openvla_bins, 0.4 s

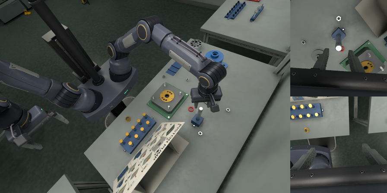R -345 136 528, 19 50 84, -65 71 -27, 110. L 265 40 663, 20 50 84, -98 8 18, 45. Base. Camera 1649, -19 -50 -84

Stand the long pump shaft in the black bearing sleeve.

128 128 128 128 128 128 255 133 142 150 128 128 128 104 128 128 128
